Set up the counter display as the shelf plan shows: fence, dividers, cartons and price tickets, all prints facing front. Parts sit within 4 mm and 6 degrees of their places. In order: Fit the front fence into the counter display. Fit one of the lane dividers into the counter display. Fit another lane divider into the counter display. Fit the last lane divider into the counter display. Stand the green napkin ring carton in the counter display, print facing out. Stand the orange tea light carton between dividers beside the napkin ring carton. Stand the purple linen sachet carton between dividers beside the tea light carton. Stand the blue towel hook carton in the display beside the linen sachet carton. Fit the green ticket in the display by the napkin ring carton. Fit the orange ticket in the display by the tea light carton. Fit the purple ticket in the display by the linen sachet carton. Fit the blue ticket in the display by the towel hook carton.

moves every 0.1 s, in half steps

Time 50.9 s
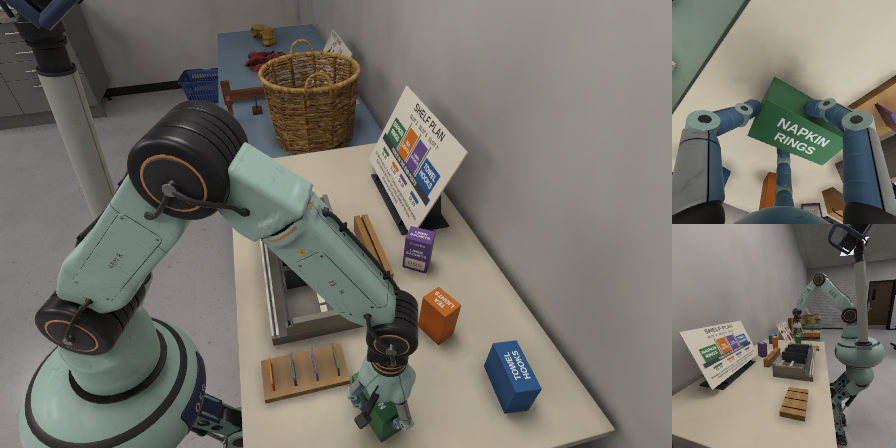C541 R515682334499600499449500586055t500463646i530517646m469517647e459555344

R500492500i483491494
R500478500m517491494
R498454506t500511497
R494424516
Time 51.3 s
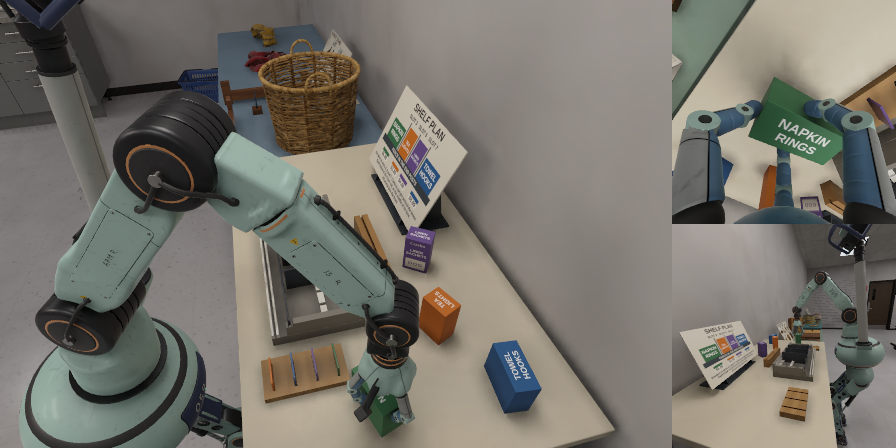C541 R515675335499600499449500586054t500464646i530517646m470517646e456552345

R485414537502508501500
R471422565502526501500
R459444591500544500500
R454466608500558500500
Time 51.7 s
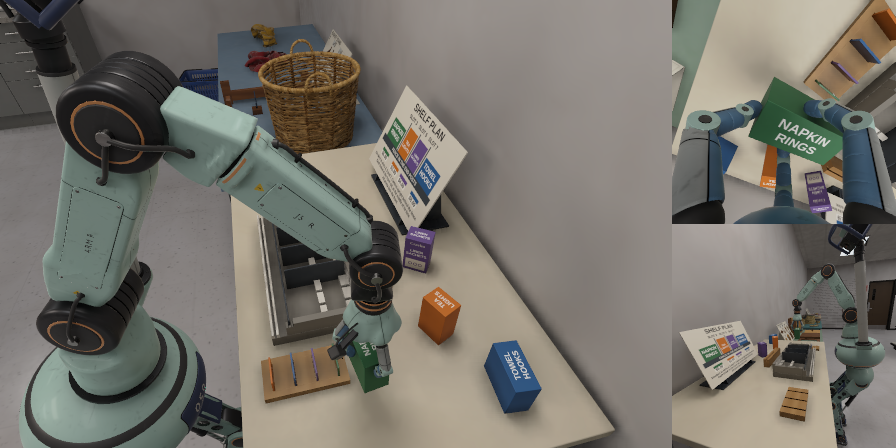C541 R508661350499600499472501596054t500464646i530517646m470517646e443543350

R451480613502568501500
R451484613502576501500
R450484615502584501500
R451486611503586500500
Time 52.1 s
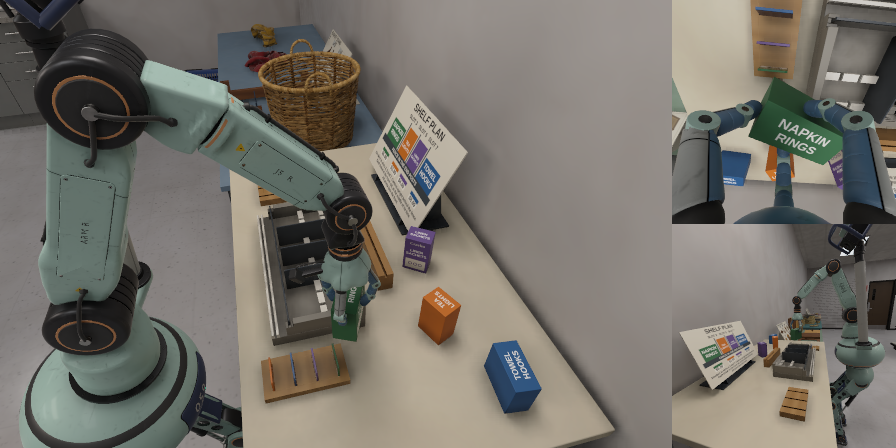C541 R498657374499600498529502596054t500464646i530517646m470517646e435540357

R454486608503588500500
R456486604502588501500i483492494m517493494
R457488600503588503500
R458488596503586500500
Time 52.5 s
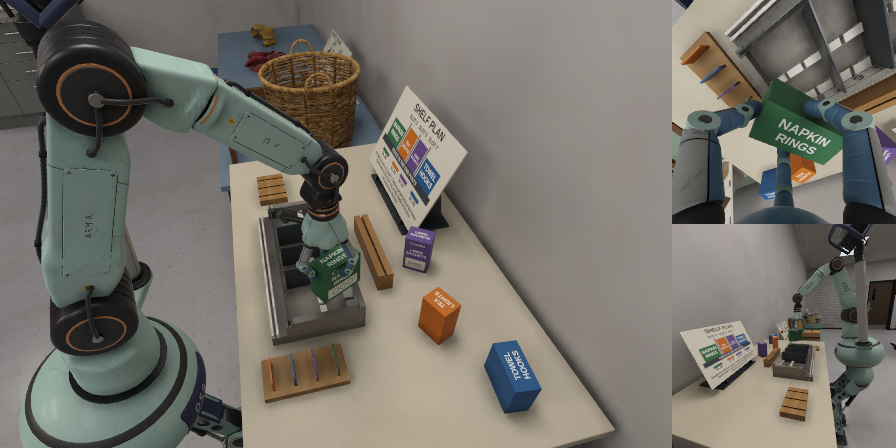C541 R488654396499600499581502558054t500464646i530517646m470517646e430538361

R458488596502586501500
R458488596502588501500
R459488599503588500500
R457486600503588500500
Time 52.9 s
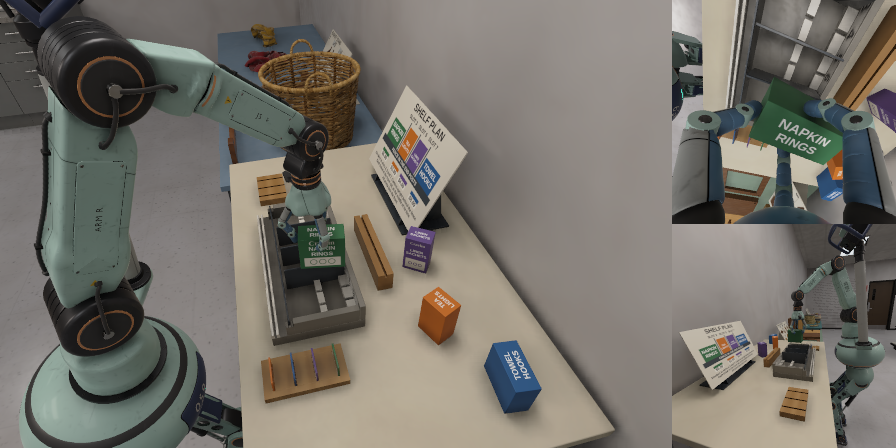C541 R479651417499600499600501497054t500464646i530517646m470517646e429539367

R456486602502588501500i482493494
R455486603502586501500
R455486606502584501500
R452486609502584501500
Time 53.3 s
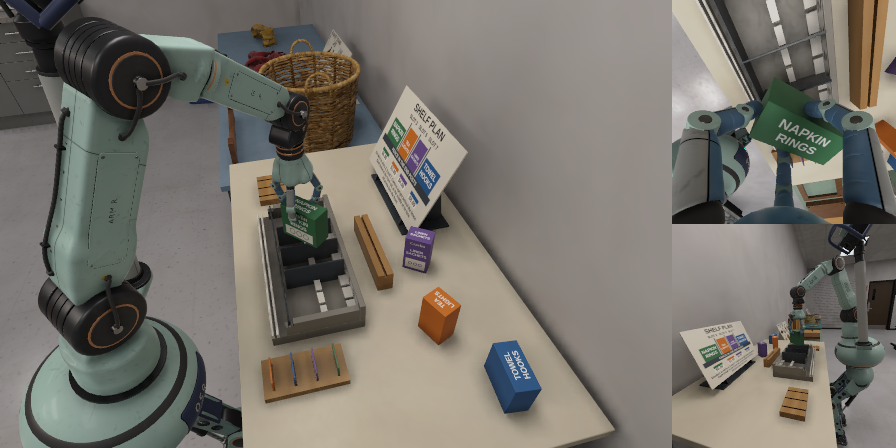C541 R470648439499600499578500437054t500464646i530517646m470517646e429541376

R450486612500582500500
R449484616500576500500
R451488611502564501500
R456496599502552501500
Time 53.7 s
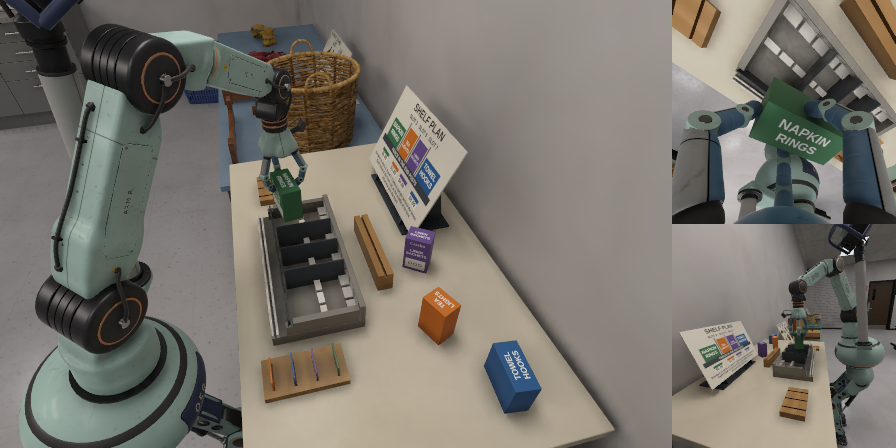C541 R459645464499600499536499407054t500464646i530517646m470517646e429547390

R467514577500536500500
R480538549501518498500
R491546523
R496534507
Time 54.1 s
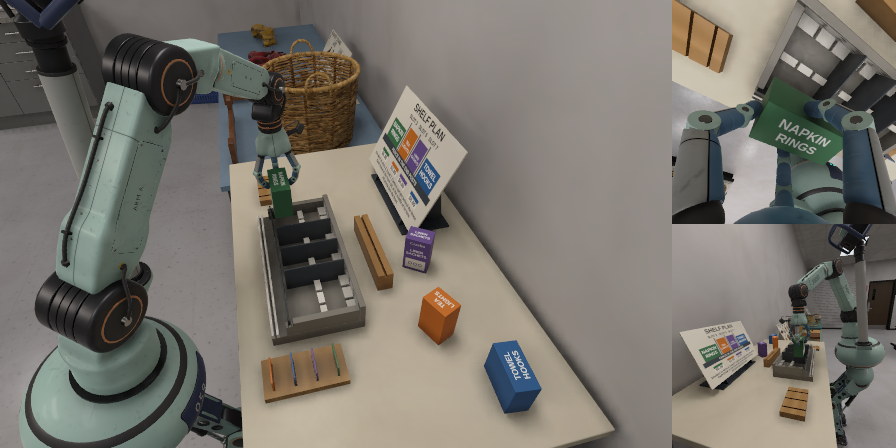C541 R455653473499600499524499403054t500464646i530517646m470517646e429552400

R500520500i482493494m518493495
R501510498
hold
hold
hold
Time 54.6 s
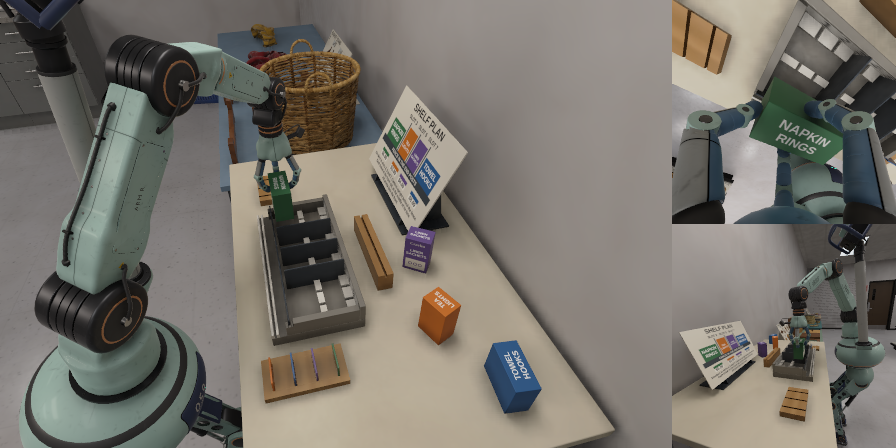C541 R455655473499600499524500403054t500465646i530517646m469518647e429553401

R506508500497502500500m519493494
R511520499497504500500
R508536499497504500500
R504548498
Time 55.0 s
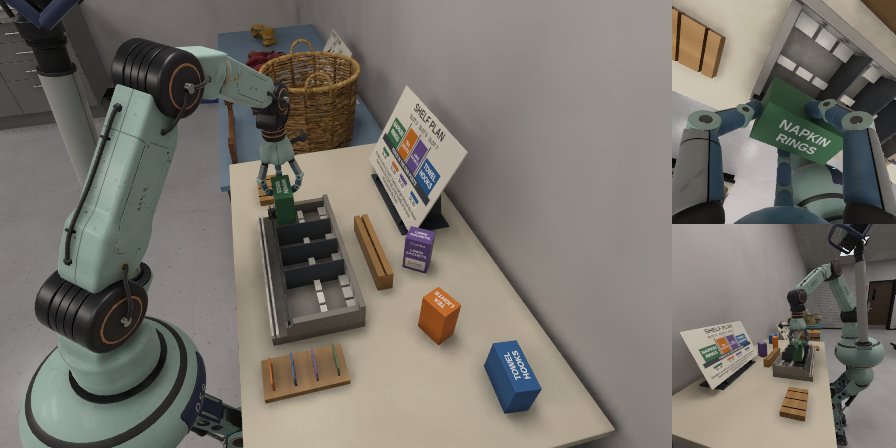C541 R457659473499600498522498402054t500465646i530517646m470518647e431555403

R500556500
R500554500
R500544500
R500532500
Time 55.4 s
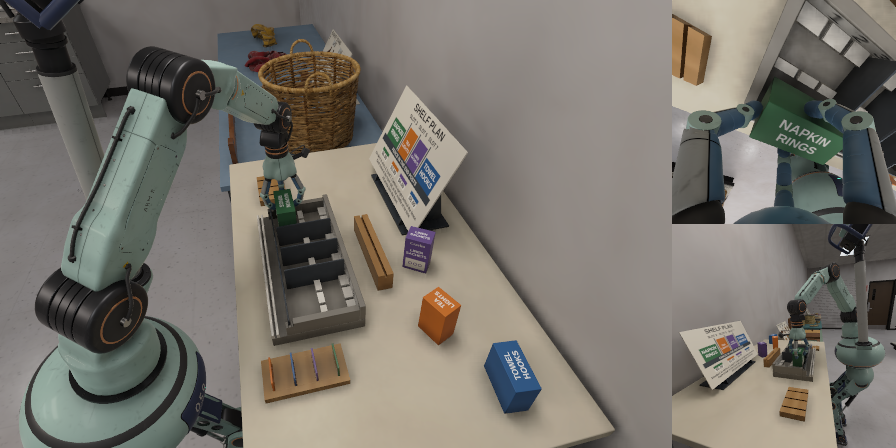C541 R457671473499600497522498402054t500465646i530517646m470518647e433560407

R500522500
R500514500
hold
hold
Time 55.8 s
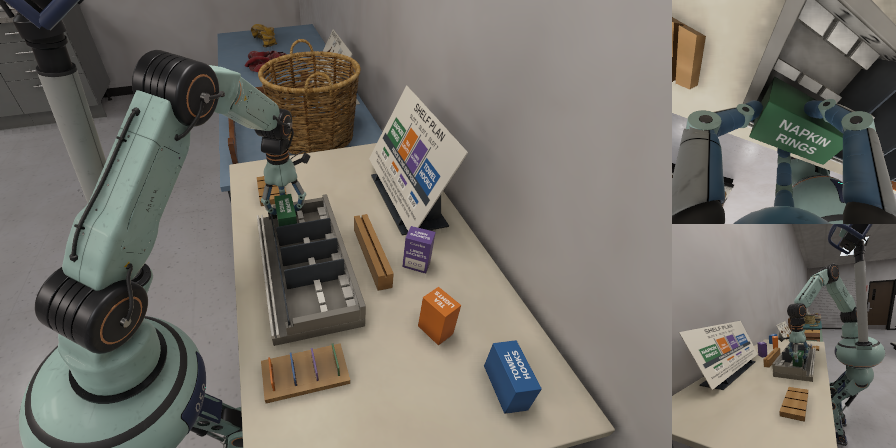C541 R457675473499600498522498402054t500465646i530517646m470518647e433561409

hold
R500502500t500505499i490497497m510497497
Rt500499500i499500500m501500500
R500502500t500498500i502501500m498501500
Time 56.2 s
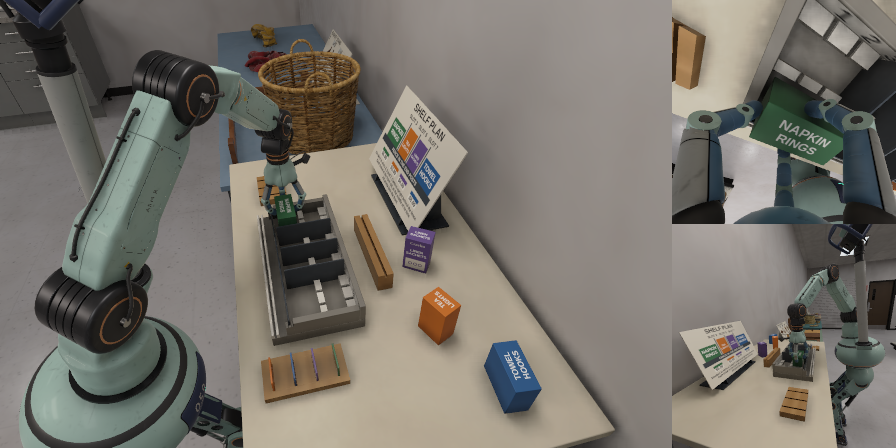C541 R457675473499600498522498402055t500464646i530518646m469518647e433561409

Rt500496500i503502500m497502500
Rt500496500i503502500m497502500
Rt500498500
R500498500t500496500i506503500m495503500
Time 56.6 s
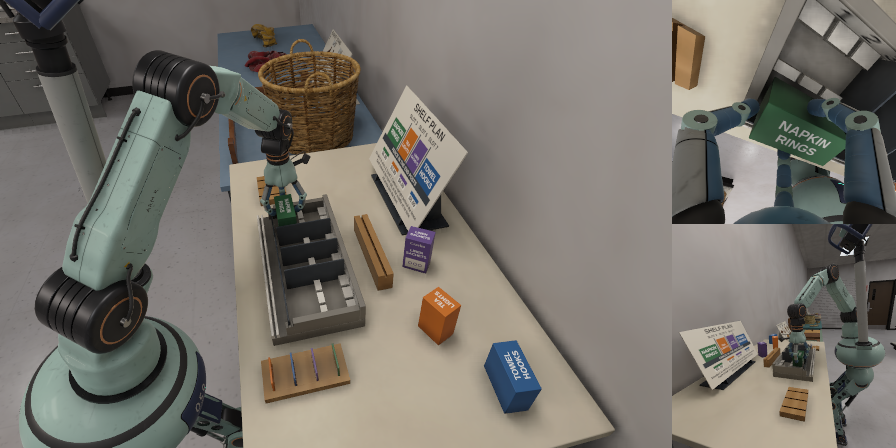C541 R457675473499600498522498402063t500460646i533520646m465520647e433562409

R500486500t500494501i507504500m494504500
R501468498t500494501
R504444495m497502500
R509426489t500498500
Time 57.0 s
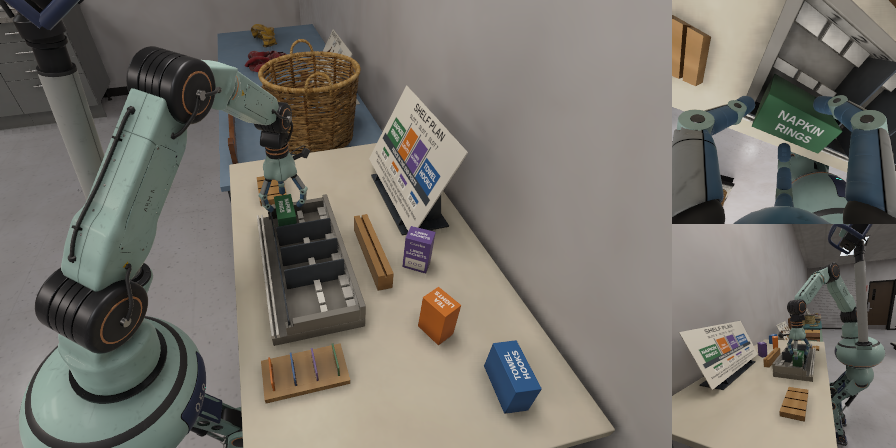C541 R458668472499600498522498402076t500454647i540523646m460523647e432558406

R529436472500498500500
R553456453500496500500
R573478436500494500500
R586490423498492499500
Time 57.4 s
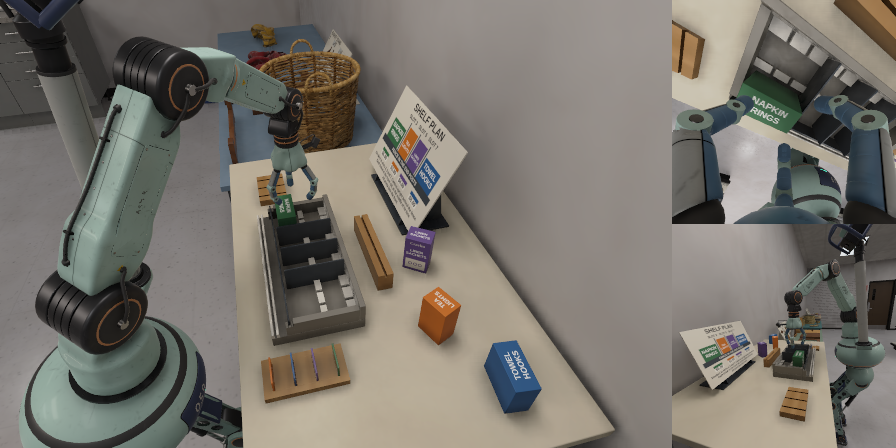C541 R468658463499600498524499403077t500453647i540523646m460524647e434553397

R591496417498490499500
R590498419500488500500
R594496417500488500500
R592496416498488499500
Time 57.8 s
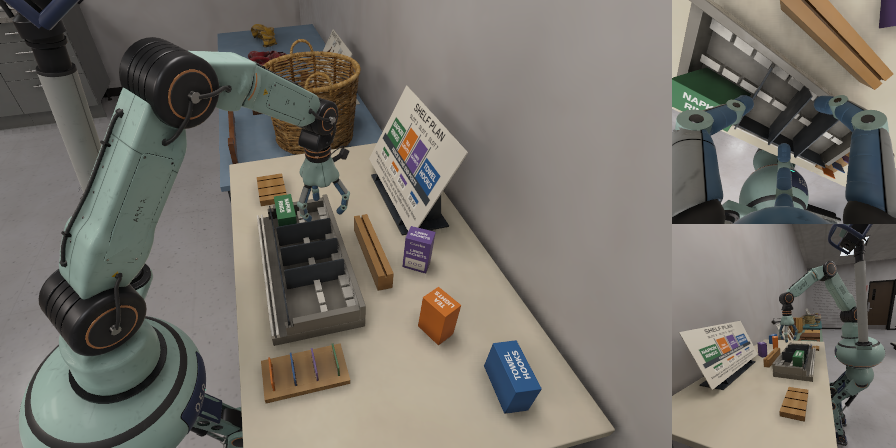C541 R488657445499600499532499405077t500453647i540523646m460524647e441551388

R590496419498488499500
R591496417498486499500
R590496419500486500500
R590496419501486498500
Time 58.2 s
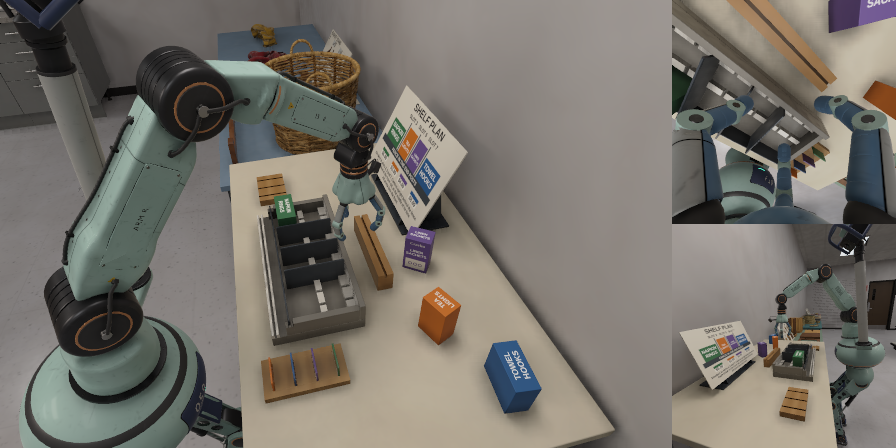C541 R507656427498600499542500409077t500453647i540523646m460524647e448552380

R591498417500486497500
R590498419498488499500
R590496419498488499500
R591496417498488499500
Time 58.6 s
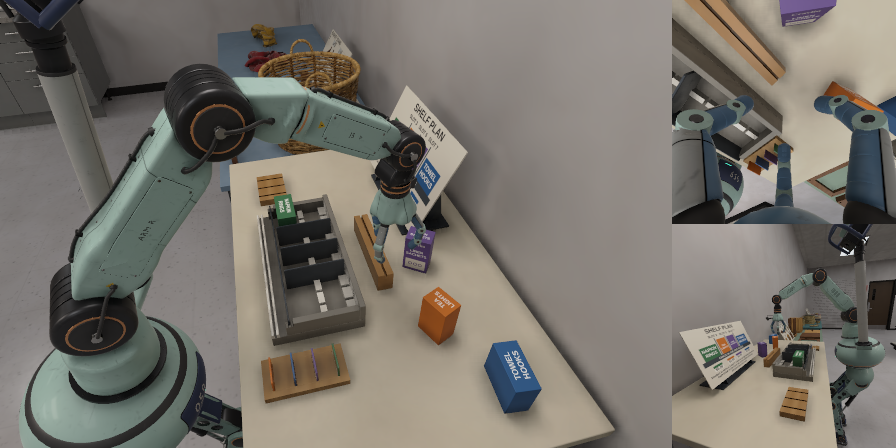C541 R525655411499600499550500413077t500453647i540523646m460524647e457557374

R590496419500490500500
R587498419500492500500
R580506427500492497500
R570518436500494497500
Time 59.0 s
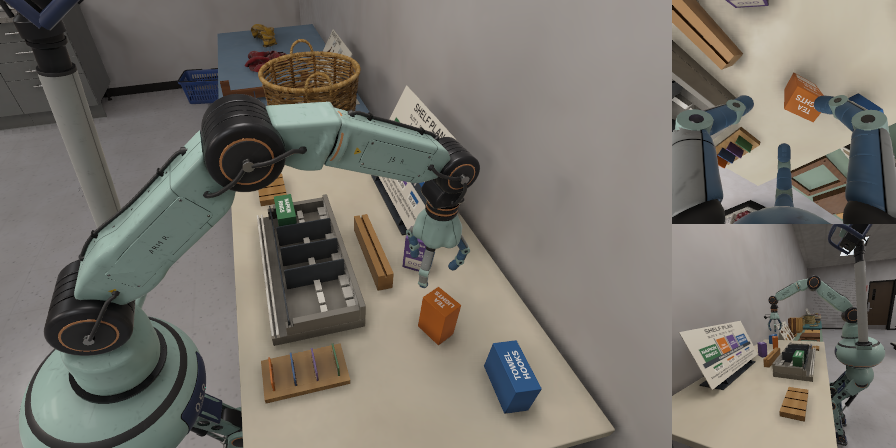C541 R546655392499600500557501418077t500453647i540523646m460524647e468566369

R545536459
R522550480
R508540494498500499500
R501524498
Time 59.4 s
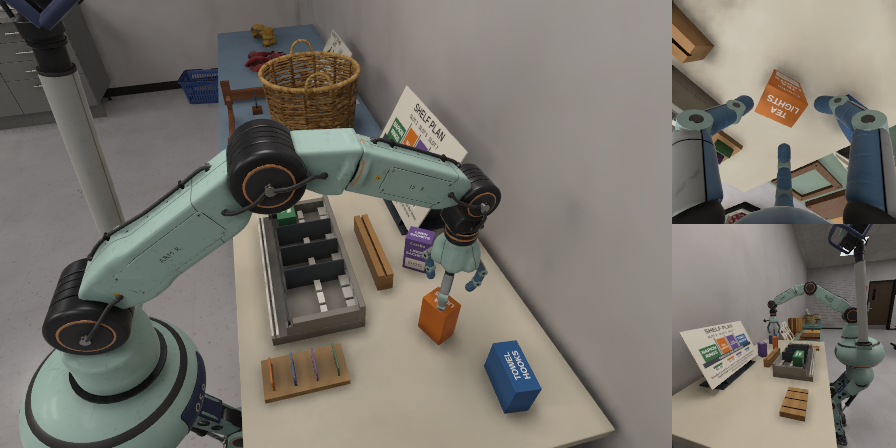C541 R552664385499600500558500418077t500453647i540524646m460524647e473573367

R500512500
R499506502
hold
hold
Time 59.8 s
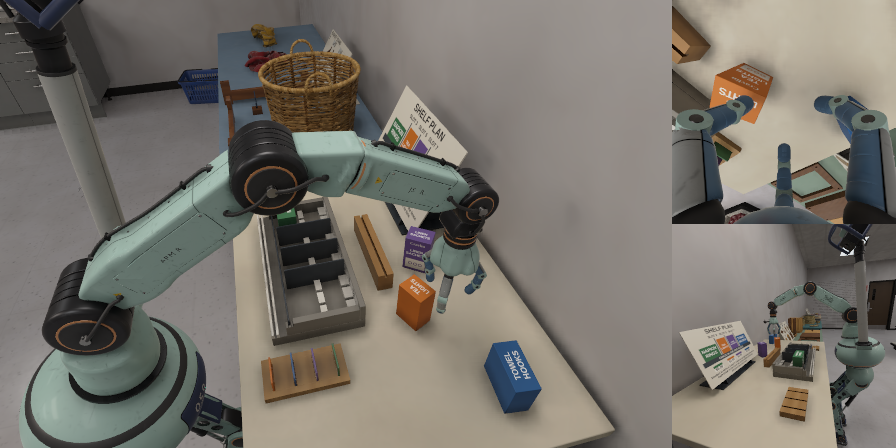C541 R552665386499600499558500418077t500453647i540524646m460524647e474573367

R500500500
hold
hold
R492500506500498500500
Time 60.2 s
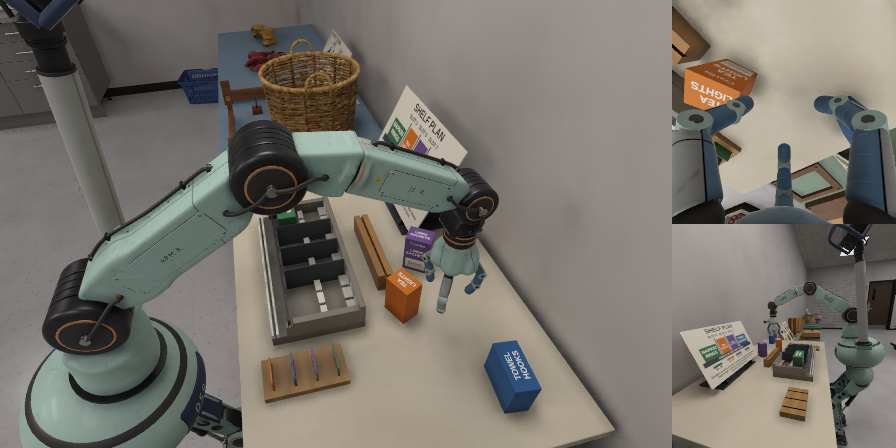C541 R552665386499600499558500418077t500453647i540524646m460524647e474573367

R481502513
R464502524500496500500
R450500534500492500500
R453500534500492500500
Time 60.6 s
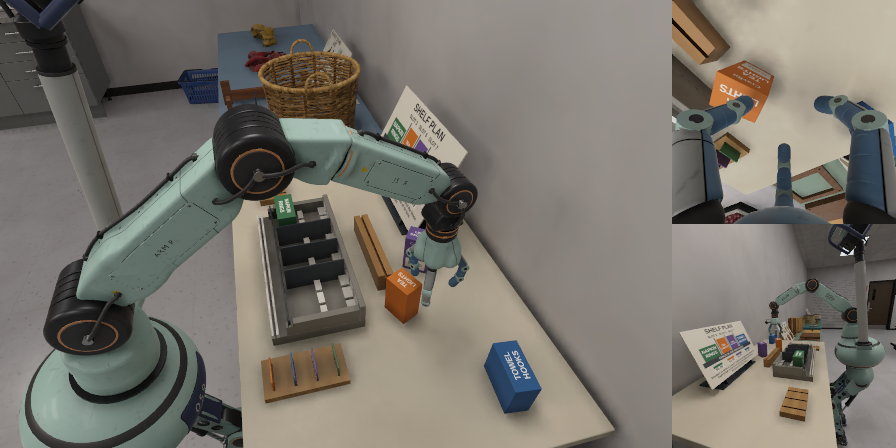C541 R544666392500600499561500421077t500453647i540523646m460524647e469568369

R465500526500494500500
R476500516
R487500510
R493500505
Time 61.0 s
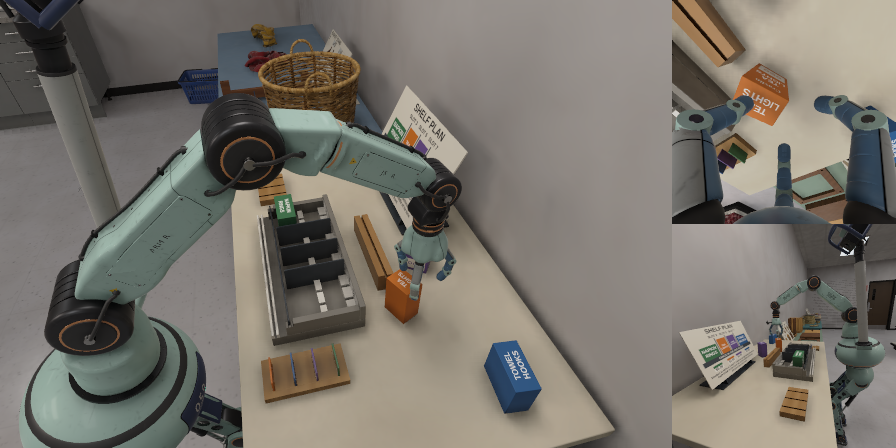C541 R539666395500600499563500422077t500453647i540524646m460524647e466565370

hold
hold
hold
R490500505
R481500513
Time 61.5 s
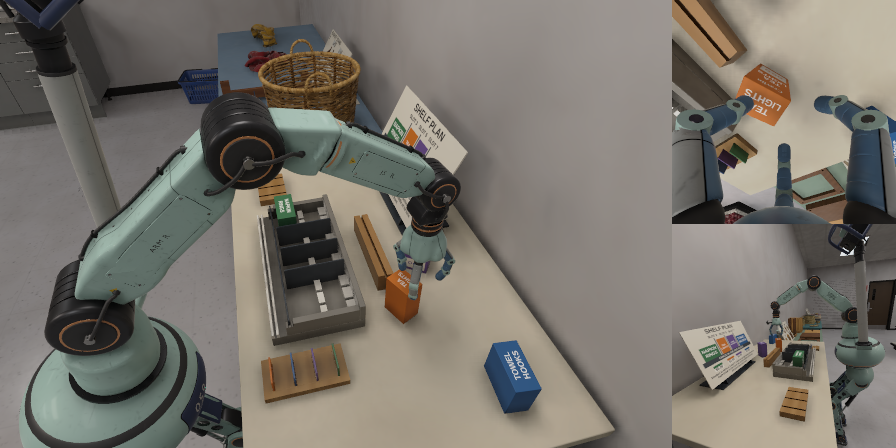C541 R538666395499600499563500422077t500453647i540524646m460524647e466564371

R475500521
R471500522
R479500516
R487500510
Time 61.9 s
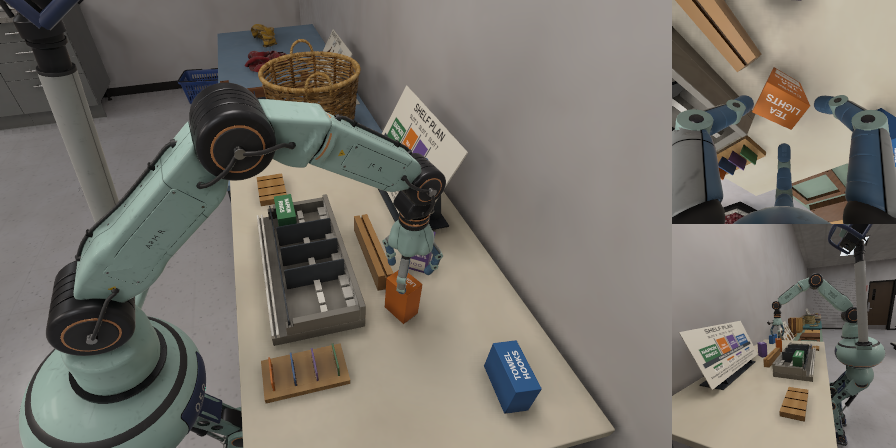C541 R533666399500600499563500422077t500453647i540524646m460524647e463561372

hold
R497500503
hold
hold
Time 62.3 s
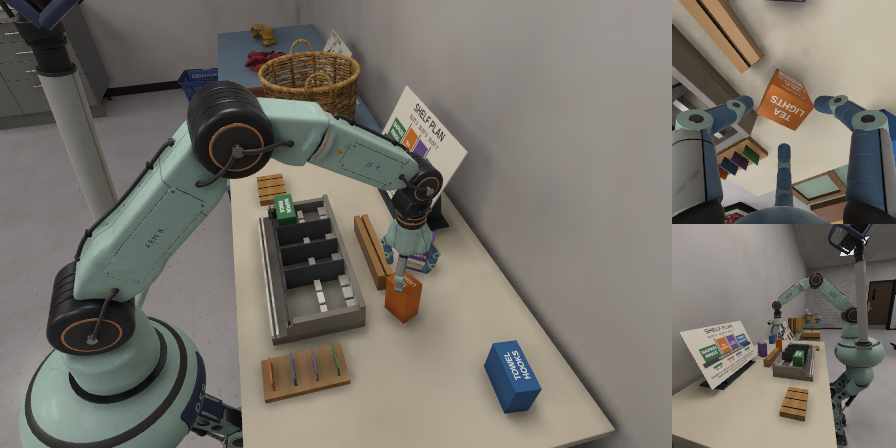C541 R532666400499600499563500422077t500453647i540524646m460524647e462561372

hold
R500512500
R500526500
R503538500
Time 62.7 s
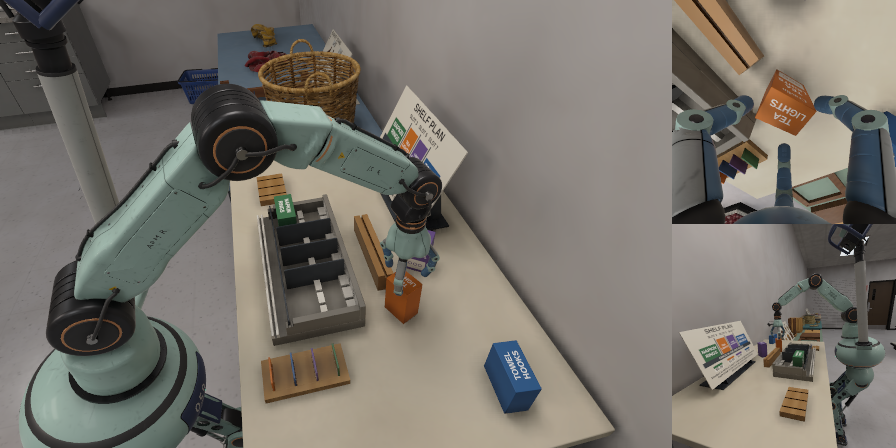C541 R532670400499600499563500422077t500453647i540524646m460524647e463562373

R503544500t500505500i496497500m504497500
R500540500
R500528500t500505500i496497500m504497500
R500514500t500505500i496498500m505497500
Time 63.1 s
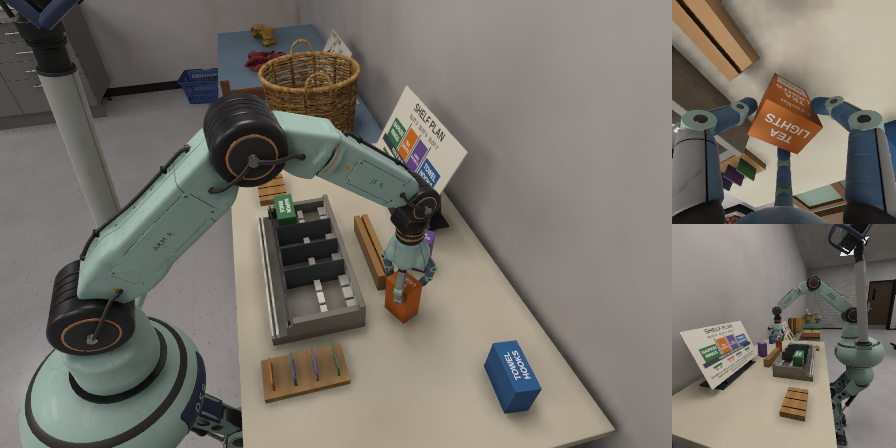C541 R532677400499600499563500422068t500458647i536521646m463521647e466566374

Rt500505500i496498500m505497500
R500500500t500505500i496498500m505497500
Rt500501500i496498500m505497500
Rt500499500i496498500m505497500
Ri496498500m501500500
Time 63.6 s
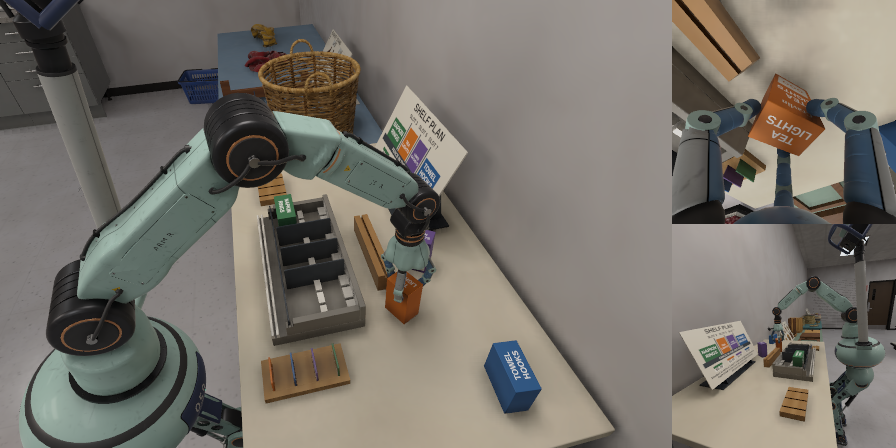C541 R532677400499600499563500422058t500461647i532518647m469518647e466566374

Rt500504499i496498499m505497498
Rt500510498i490494497m512494496
R500498500t500515496i484491494m518490493
R500484500i483491494m518490493
R499466502m517491494
R492436506
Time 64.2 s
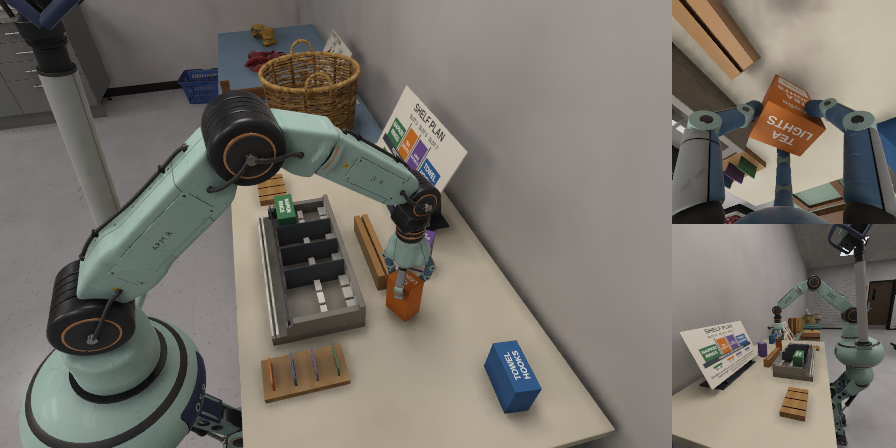C541 R532674400499600499563500422054t500465646i531517646m470516646e465564373

R483410511500496500500i483491494
R459404523500478500500
R438414536500458500500
R427438543499438502500
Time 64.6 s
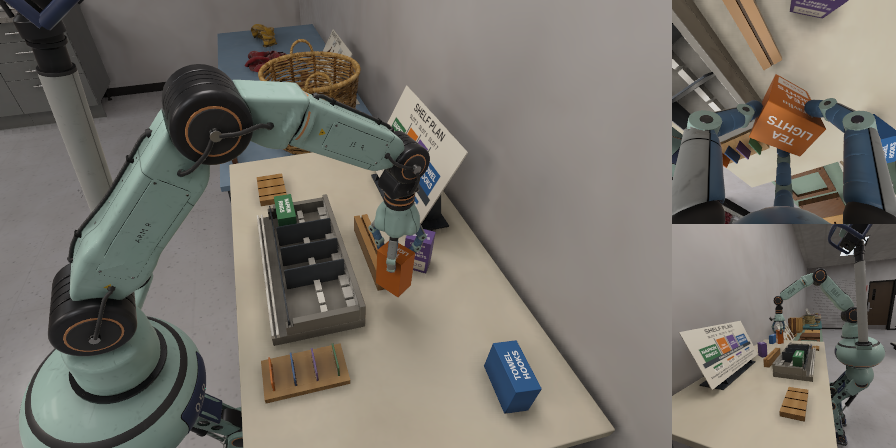C541 R526657404500600499571500430054t500465646i531517646m470517646e454554372

R426462545499422502500
R431478544500414503500
R435484540500414503500
R438486536499414502500
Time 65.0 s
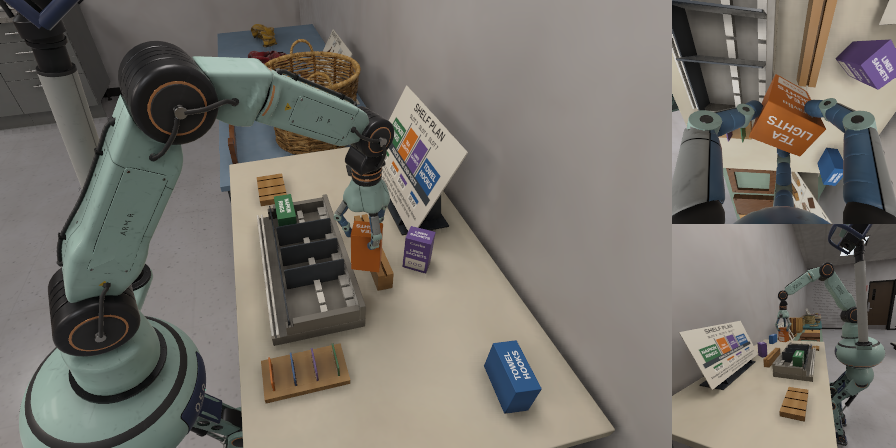C541 R509649414500600499599500489054t500465646i531517646m470517646e444547373

R441486536500414500500
R442486538500414500500
R442486535499414502500i483492495m517492495
R442486535500414503500
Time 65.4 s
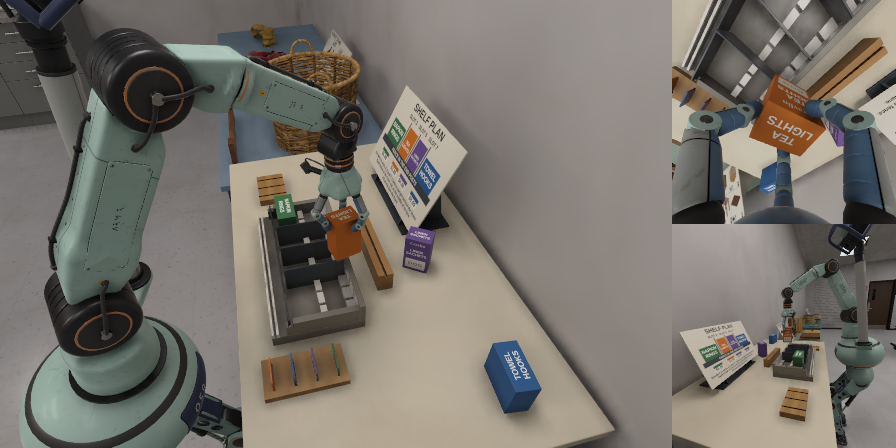C541 R496646422500600499586500551054t500465646i531517646m470517646e437544373

R442486535502414501500
R441484536500416500500
R439484538500414500500
R434484541502414501500
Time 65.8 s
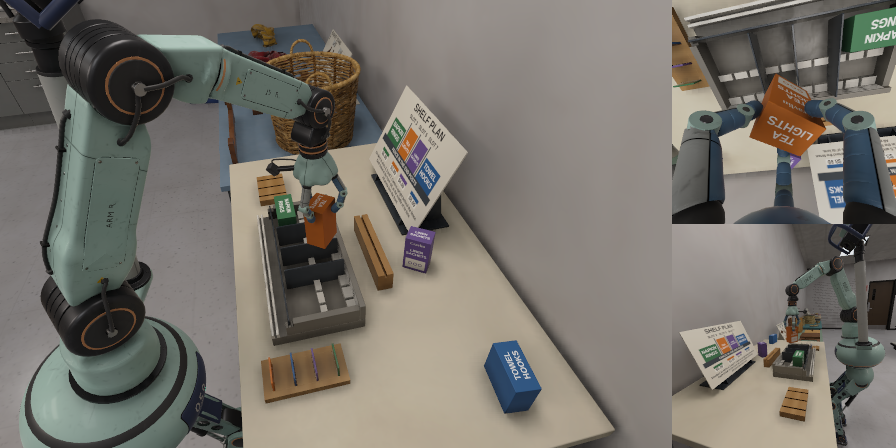C541 R483643430501600499536500593054t500465646i531517646m470517647e431541373

R429484544502418501500i482493494m518492494
R427490543500428500500
R434500538500442500500
R454524527502468501500
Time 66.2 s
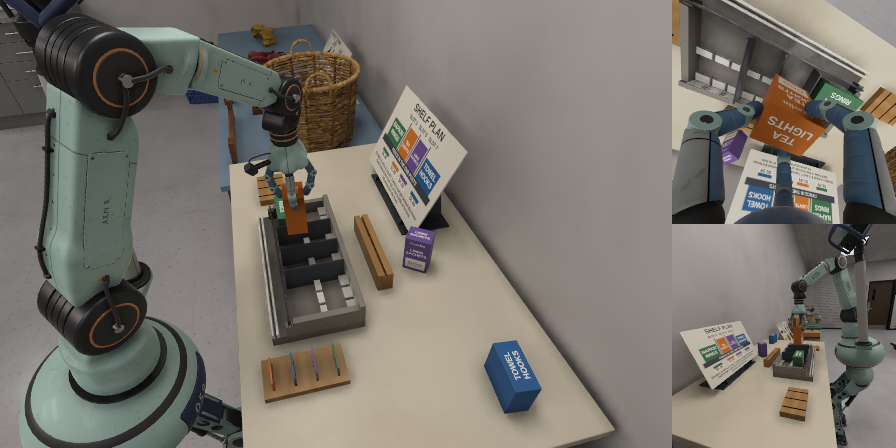C541 R470641438501600500487500599053t500465646i530518646m470517647e426539374

R473544516
R489540507
R499524502
R500512500500500500500
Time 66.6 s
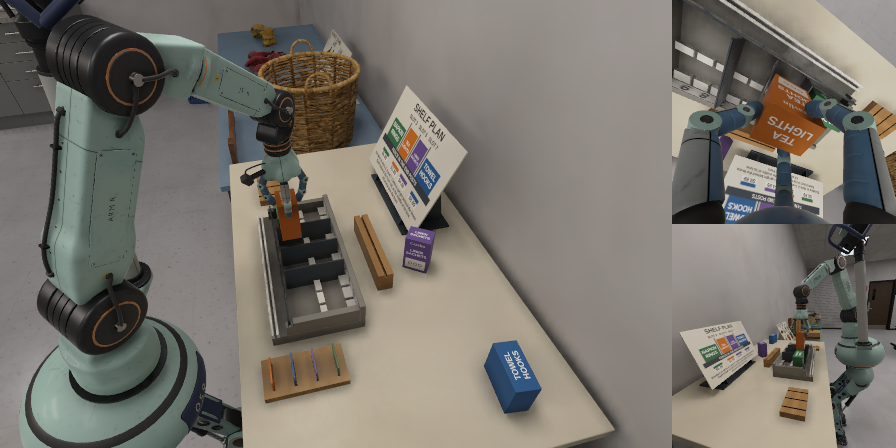C541 R464649442500600500478500598053t500465646i530518646m470517647e427541377

R500506500
hold
hold
hold
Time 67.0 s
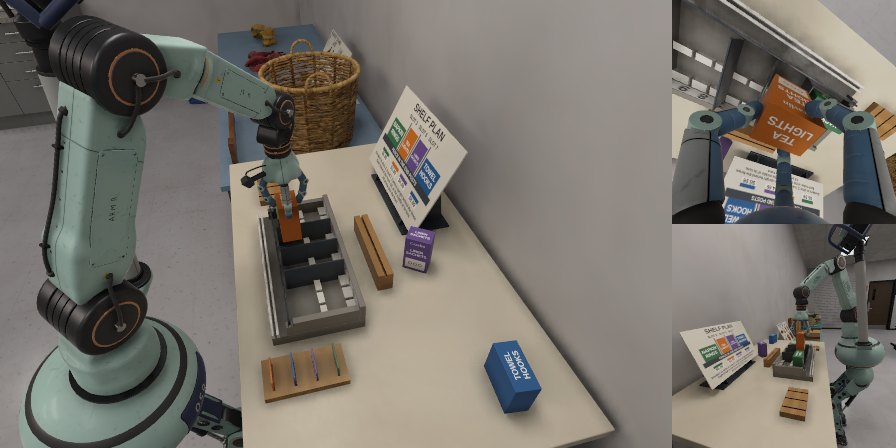C541 R464650442500600500478500598053t500465646i530518646m470517647e427541378

R494508500502498501500
R490522502m519493494
R493538502
R497552500
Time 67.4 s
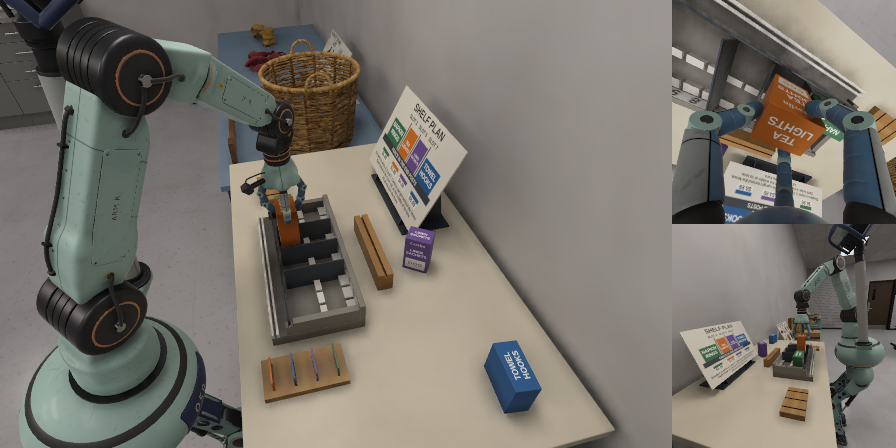C541 R463656442500600501477499597053t500465646i531518646m470517647e428542380

R500560500
R501556498
R501546498
R500532500
